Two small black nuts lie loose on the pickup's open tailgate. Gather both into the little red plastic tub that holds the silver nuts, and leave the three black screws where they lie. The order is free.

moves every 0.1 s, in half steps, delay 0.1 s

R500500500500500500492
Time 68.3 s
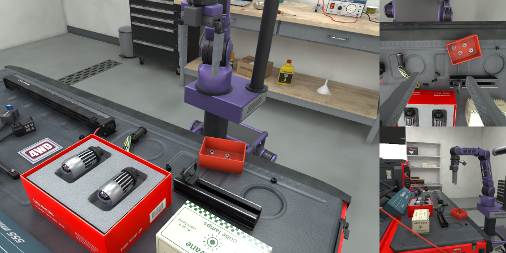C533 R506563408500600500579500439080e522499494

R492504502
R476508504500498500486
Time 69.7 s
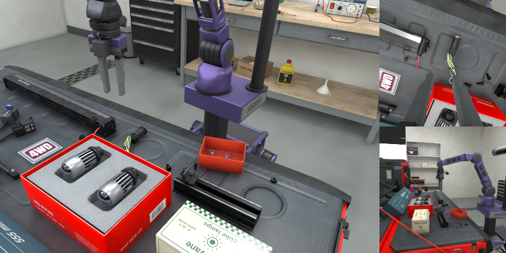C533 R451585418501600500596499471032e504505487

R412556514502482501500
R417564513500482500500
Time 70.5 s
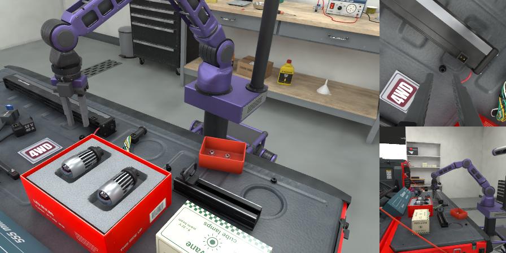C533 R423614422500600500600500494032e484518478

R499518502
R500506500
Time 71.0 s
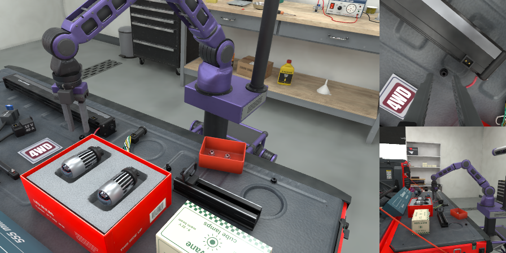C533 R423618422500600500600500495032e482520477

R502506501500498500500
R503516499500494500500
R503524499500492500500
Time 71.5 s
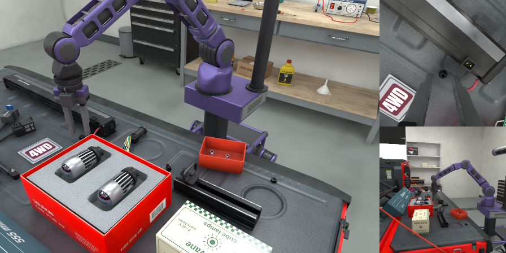C533 R423621422500600500600500498032e482521477

R500514500
R500508500
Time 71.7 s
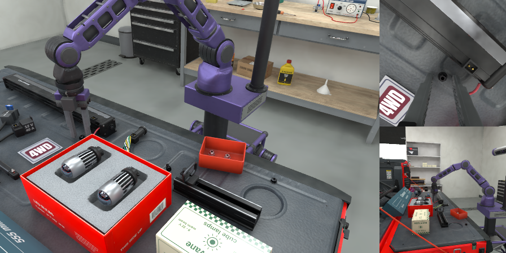C533 R423623422500600500600500499032e481521477

R500504500
R500502500
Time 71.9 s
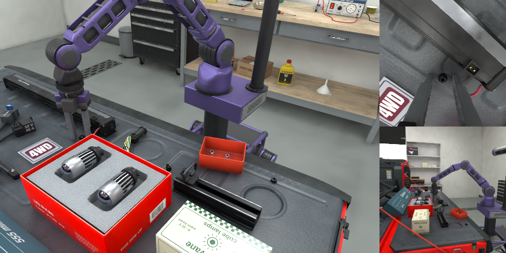C533 R423624422500600500600500499032e481522476

R500502500500500500468
R500500500
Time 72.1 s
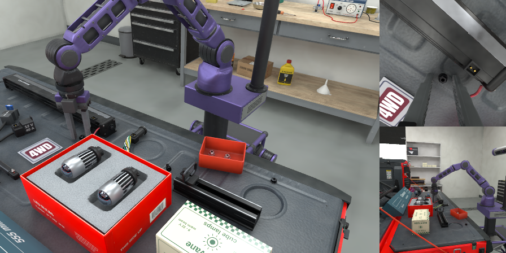C533 R423625422500600500600500499032e481522476

hold
hold
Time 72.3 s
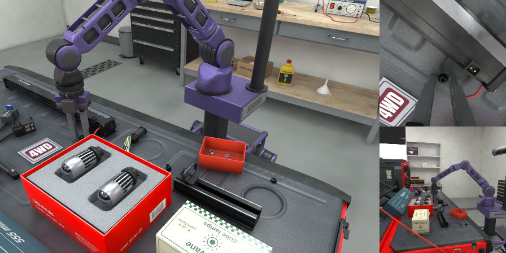C533 R423625422500600500600500499016e481522476

hold
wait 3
R500486500
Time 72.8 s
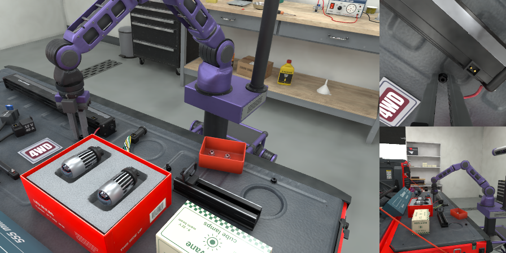C533 R423625422500600500600500499015e481522476

R503468499
R510440499500496500500
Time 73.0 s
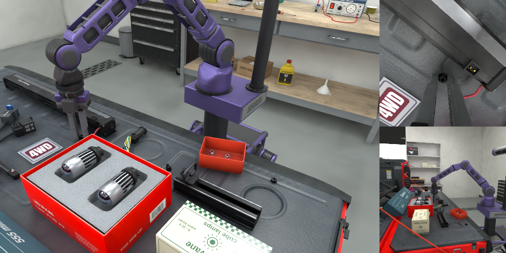C533 R423623422500600500600500499015e481521477

R521420496500494500500
R543418491500494500500
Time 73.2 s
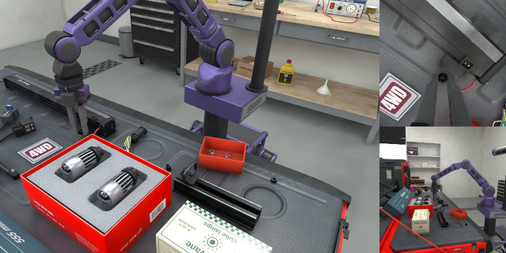C533 R424617422500600500600500500015e483519478

R565430486502494501500
R584450481503492499500
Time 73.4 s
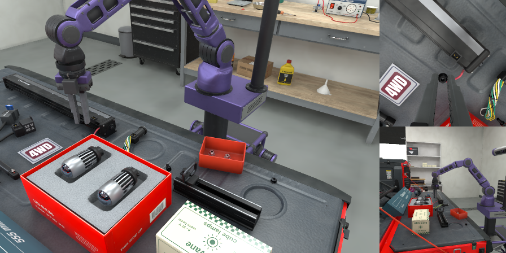C533 R428608421500600499600500503015e487515480

R595468478501492498500
R598486478501492498500
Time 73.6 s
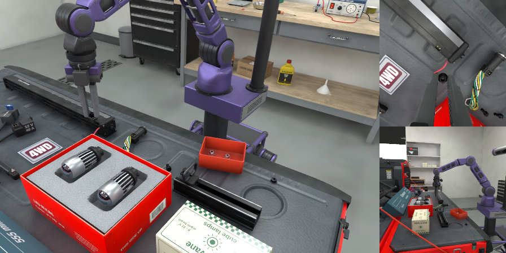C533 R437602419500600500600500506015e493511482

R601496477500490500500
R601502477500490500500
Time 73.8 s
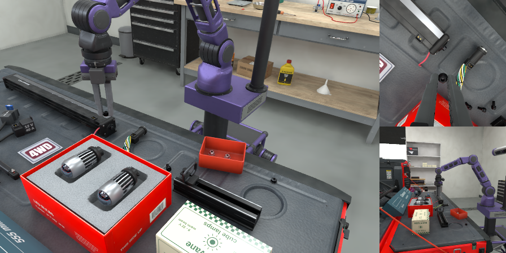C533 R448600417500600500600500509015e498509483

R602504478500490500500
R602506478499490497500
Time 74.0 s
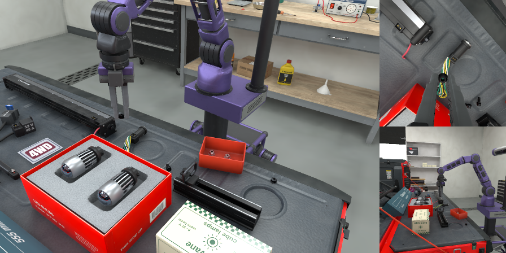C533 R459600414499600500599500513015e503506484

R601504477499492497500
R601504477500492500500
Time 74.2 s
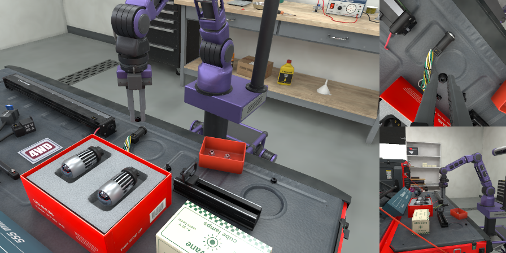C533 R471601412500600500599500516015e507505485

R603504476500490500500
R602504478500490500500
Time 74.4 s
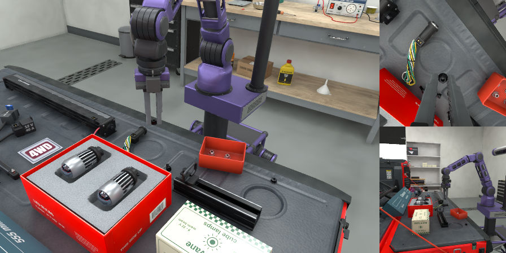C533 R482602409500600500598500519015e510504485

R601504477500490500500
R600506479500492500500
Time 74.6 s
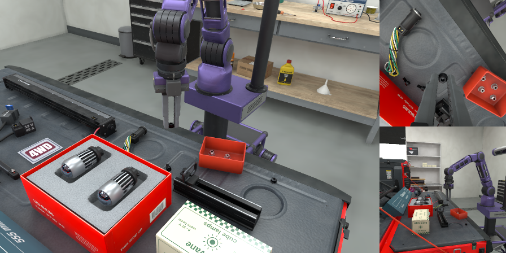C533 R493602407500600500597500523015e513504485

R600510479499492497500
R598512478499492497500
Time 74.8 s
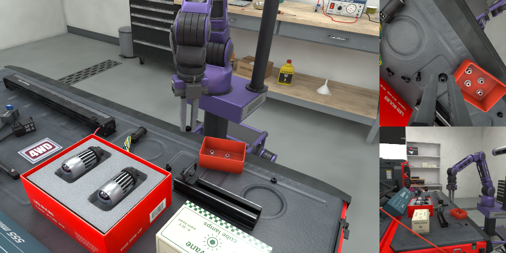C533 R504603404499600500596501526015e516504484

R593516477500494500500
R580520481500496500500
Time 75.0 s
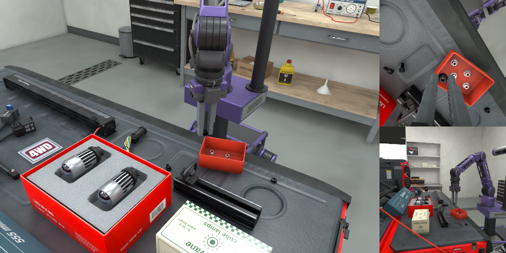C533 R515604402500600500596500529015e518504482

R559522487
R536520494
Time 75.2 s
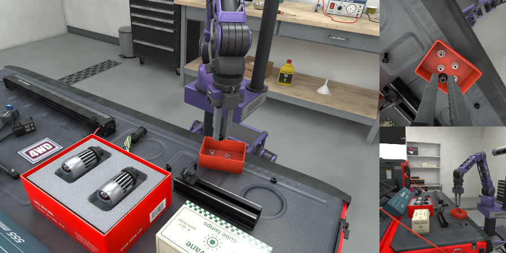C533 R524606399500600500595500531015e520505479

R518518497500498500500
R505510499
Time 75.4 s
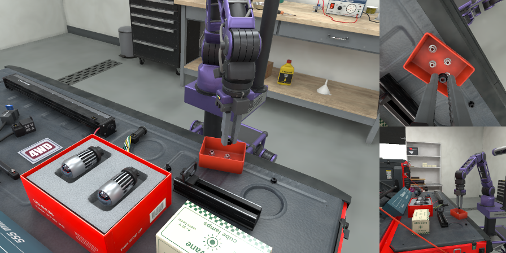C533 R529608399500600500595500531015e521506477

hold
hold
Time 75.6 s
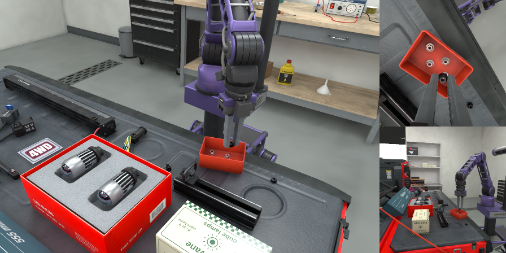C533 R529610398500600500595500532015e521506476

hold
hold
R500510500
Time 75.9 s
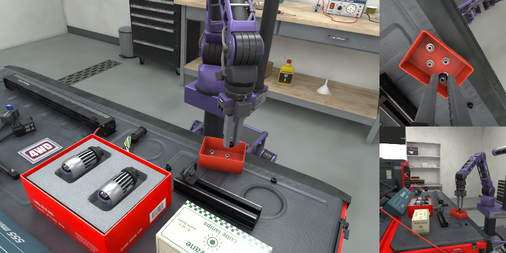C533 R529610399500600500595500532015e521506476

R499522497500498500500
R499536497500494500500
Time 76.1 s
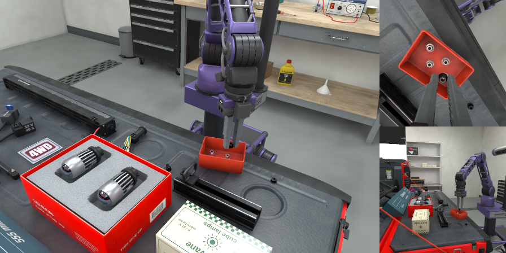C533 R529611399500600500595500532015e521507476

R499546497500492500500
R501544498
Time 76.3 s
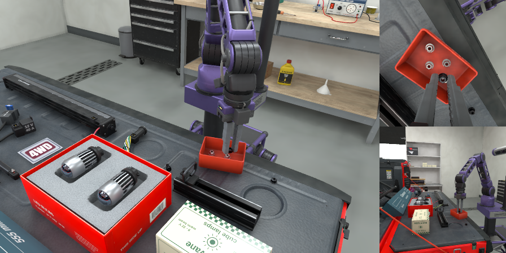C533 R529616398500600500594500535015e521508474

R500538500500498500500
R500524500
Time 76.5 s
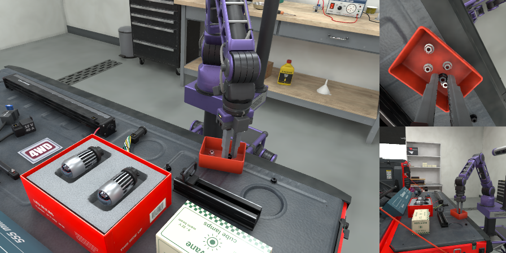C533 R529620398500600500593500536015e520509472

R500514500
R500506500
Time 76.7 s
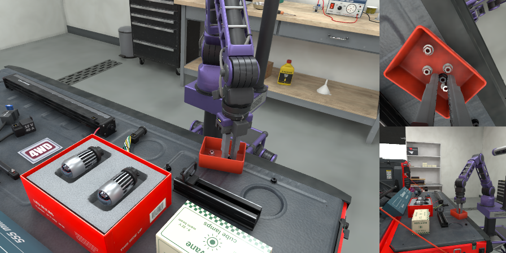C533 R529623398500600500593500536015e520510470

R500504500500498500510
R500502500500498500505
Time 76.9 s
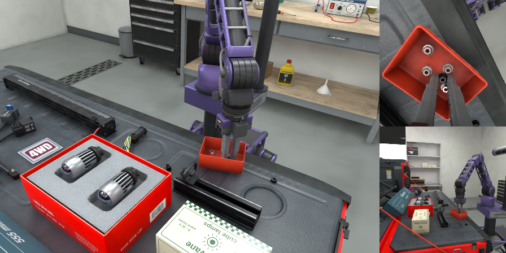C533 R529623398500600500593500536015e520510470

hold
hold
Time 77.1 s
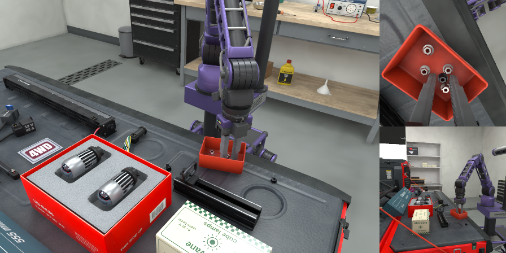C533 R529624398500600500593500537020e520510470

hold
hold
R500486500
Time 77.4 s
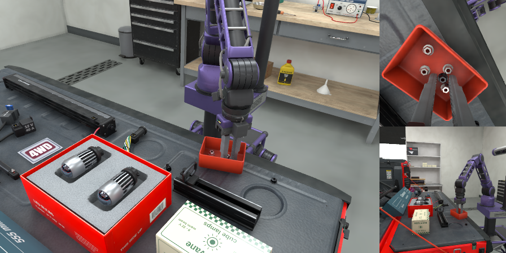C533 R529624398500600500593500537020e520510470

R500470500
R501444498
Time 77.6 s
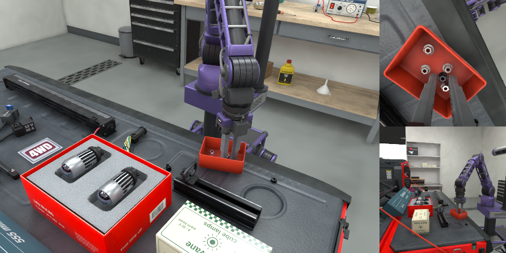C533 R529621398500600500593500537020e520510470

R505424496
R524420487
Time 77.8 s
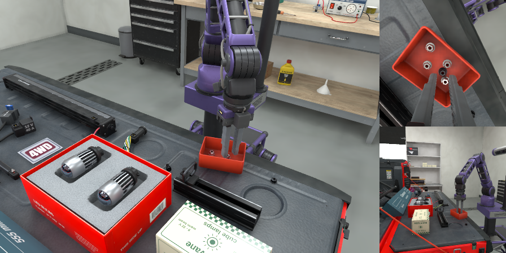C533 R529614398500600500593500537020e521508473

R546434474500498500512
R565472462
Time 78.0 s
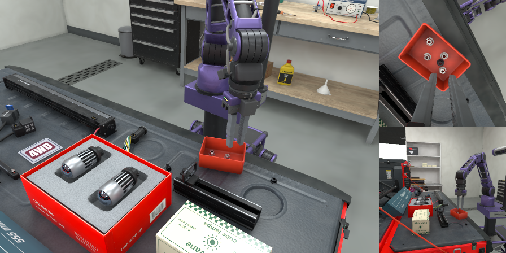C533 R533606396500600500593500537020e522507476

R576508455500498500500
R579534455500498500500
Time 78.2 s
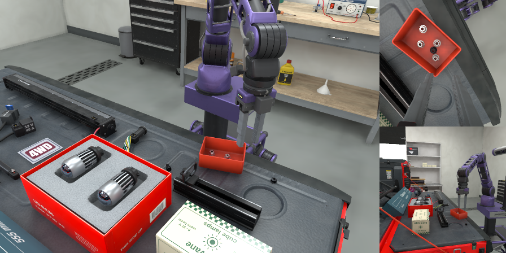C533 R540604391500600500593500538032e524508473

R572542459500498500500
R555544468500498500500
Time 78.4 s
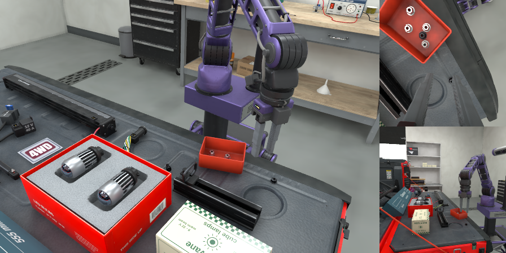C533 R549608387500600500592500539032e526512467

R538542476
R522532487
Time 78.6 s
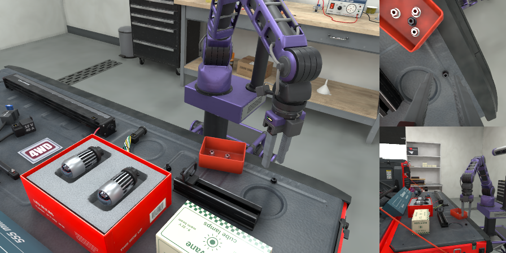C533 R554613383499600501592500539032e529516461

R509522496
R500512500
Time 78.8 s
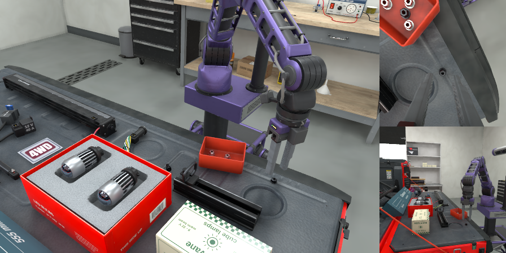C533 R556616382499600500592500539032e530518459

R500504500
hold
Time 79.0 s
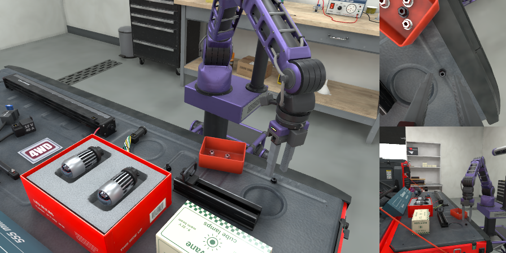C533 R556617382500600500592500539032e530519458

hold
R501508498500496500500
R499518497500494500500
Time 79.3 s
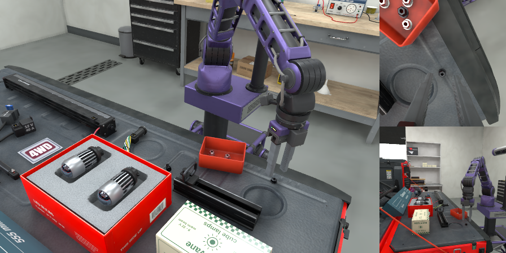C533 R556617382500600500592500539032e530518458

R499526497500494500500
R500528500500494500500
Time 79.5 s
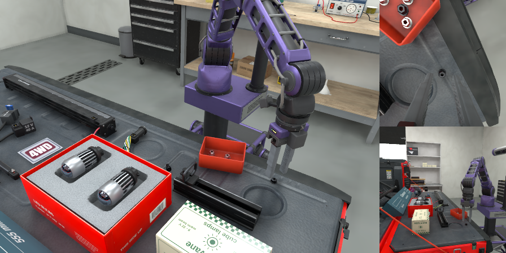C533 R556619382500600500591500541032e530519457

R500524500
R500514500
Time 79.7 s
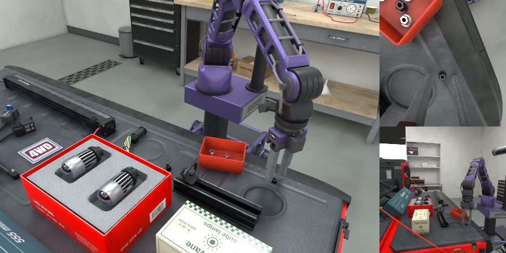C533 R557622382500600500590500543032e530520456

R500506500
R500504500
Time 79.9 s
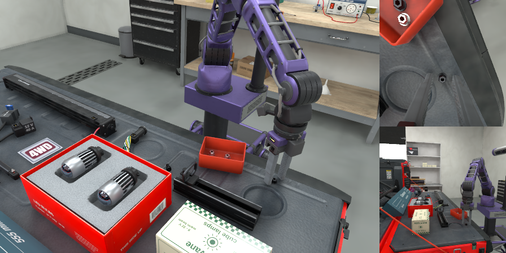C533 R556624382500600500590500544032e530521456

hold
hold
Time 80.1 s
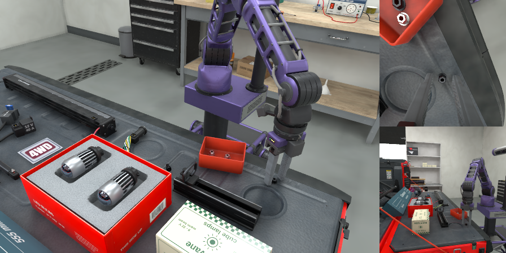C533 R556624382500600500590500544032e530521456

R500500500500500500468
hold
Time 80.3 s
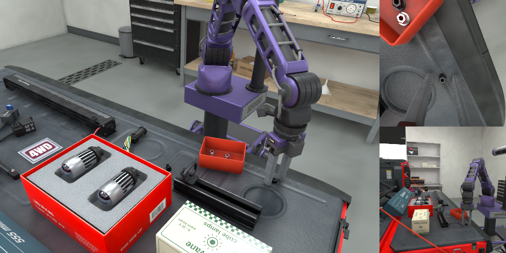C533 R556624382500600500590500544032e530521455

hold
hold
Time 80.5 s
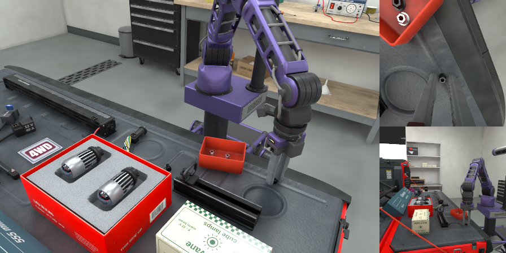C533 R556624382500600500590500544014e530521455

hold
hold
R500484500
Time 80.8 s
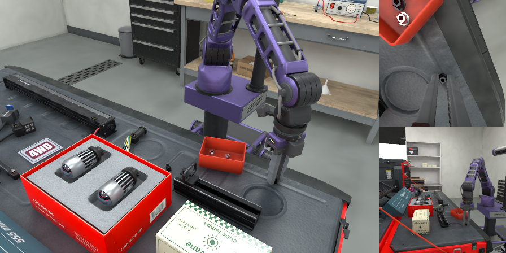C533 R556624382500600500590500544013e530521455

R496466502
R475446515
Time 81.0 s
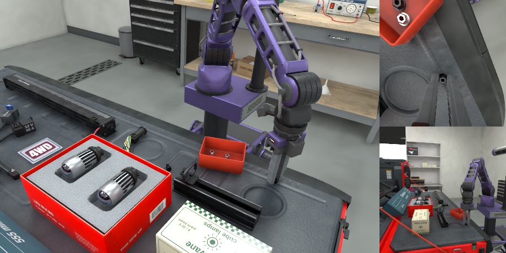C533 R556623382500600500590500544013e530521456

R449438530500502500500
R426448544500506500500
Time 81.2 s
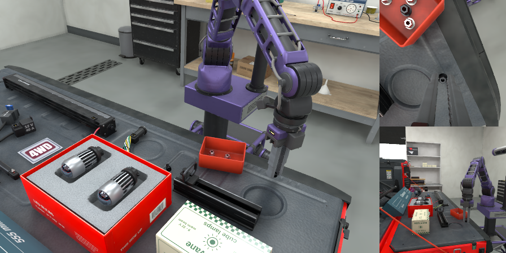C533 R554618383499600500590500544014e529518459

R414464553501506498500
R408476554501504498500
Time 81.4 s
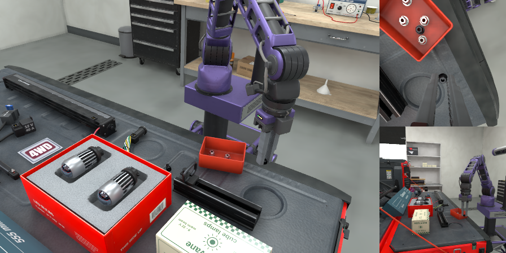C533 R546612388500600500591500542015e526513466

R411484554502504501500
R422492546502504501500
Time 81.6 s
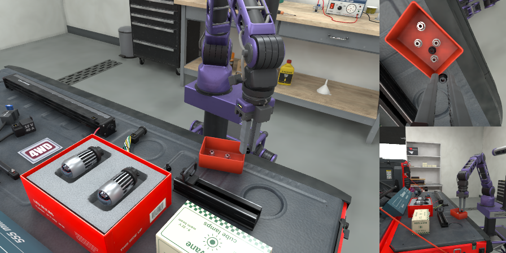C533 R536609394501600500591500540015e522508473

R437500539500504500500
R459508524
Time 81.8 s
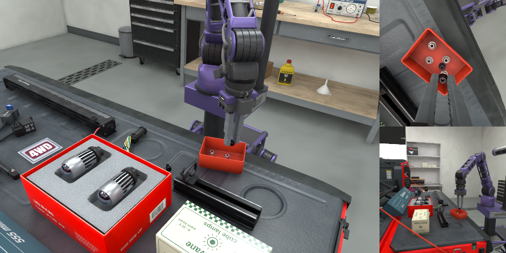C533 R528608399500600500592500539015e520506478

R478512513
R492510505
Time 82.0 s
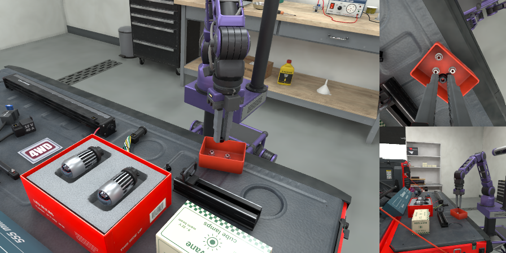C533 R523608402501600500593500538014e519505481

hold
R501500498
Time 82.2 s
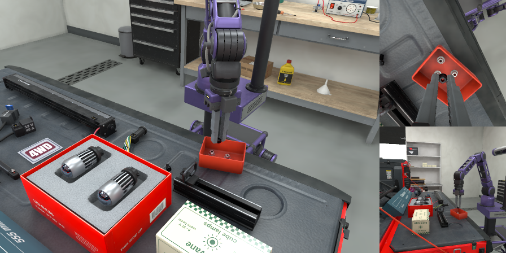C533 R522610403501600500592500538013e519505481

hold
R500502500
